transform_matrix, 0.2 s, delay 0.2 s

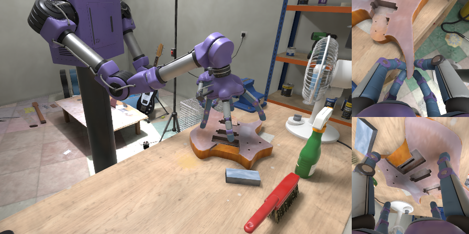R 766 -218 111, 27 7 -96, -11 99 4, 195, tips 0 -110 179, 109 0 182, 0 110 179, -110 1 179. L 627 72 28, 14 -57 -81, -57 -71 41, 26, tips 0 25 176, 21 -6 174, 3 -20 174, -20 1 174. Camera 808 -1003 504, -28 85 -45, 95 32 2
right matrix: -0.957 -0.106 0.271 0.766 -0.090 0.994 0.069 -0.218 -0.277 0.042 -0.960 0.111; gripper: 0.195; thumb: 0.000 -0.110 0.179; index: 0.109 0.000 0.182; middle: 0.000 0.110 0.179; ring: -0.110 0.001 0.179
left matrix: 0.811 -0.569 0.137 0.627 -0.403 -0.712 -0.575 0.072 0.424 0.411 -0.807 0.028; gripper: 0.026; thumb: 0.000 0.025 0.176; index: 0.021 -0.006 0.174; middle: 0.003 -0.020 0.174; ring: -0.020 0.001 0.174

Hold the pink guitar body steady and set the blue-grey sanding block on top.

right matrix: -0.951 0.041 0.307 0.769 0.068 0.994 0.080 -0.230 -0.302 0.097 -0.948 0.115; gripper: 0.174; thumb: 0.000 -0.097 0.179; index: 0.098 0.000 0.179; middle: 0.000 0.096 0.179; ring: -0.095 0.000 0.179
left matrix: 0.810 -0.570 0.136 0.627 -0.403 -0.711 -0.576 0.071 0.425 0.412 -0.806 0.028; gripper: 0.011; thumb: 0.001 0.008 0.166; index: 0.011 0.014 0.168; middle: -0.012 -0.002 0.161; ring: -0.003 -0.015 0.162
